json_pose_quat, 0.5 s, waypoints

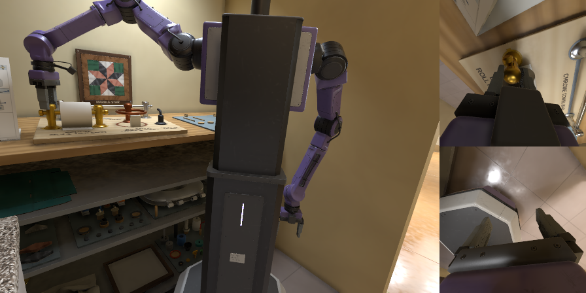R 199 -242 420, 0 0 -100, 0 -100 0, 94. L 18 741 958, 0 1 -100, 98 19 0, 37. Base. Camera -774 34 1082, 96 8 -27, 10 -99 7
{"right": {"position": [0.199, -0.242, 0.420], "rotation": [0.001, 1.000, 0.000, -0.001], "gripper": 0.094}, "left": {"position": [0.018, 0.741, 0.958], "rotation": [0.001, -0.635, -0.772, -0.004], "gripper": 0.037}, "base": [0.000, 0.000, 0.000]}

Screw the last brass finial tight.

{"right": {"rotation": [0.000, 1.000, 0.000, 0.000]}, "left": {"position": [0.015, 0.737, 0.958], "rotation": [-0.002, -0.331, -0.944, -0.003], "gripper": 0.052}}
